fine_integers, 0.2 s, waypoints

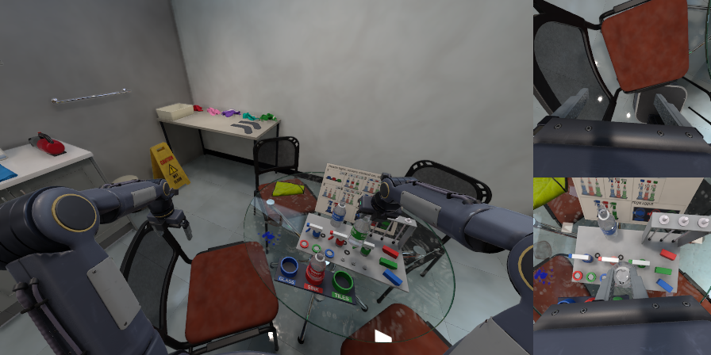R 558 -293 268, 44 -5 -90, -12 -99 0, 24. L 445 421 182, 0 0 -100, 0 -100 0, 110. Base. Camera 60 12 759, 81 11 -57, 13 -99 0
55827,-29347,26830,30293,-1836,7068,2382,44529,42145,18221,31402,4,-42,11000,0,0,0

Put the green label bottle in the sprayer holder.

46828,-25277,25448,30338,-1927,6997,1792,44543,42214,18186,31406,2,-15,11000,-35,-23,0
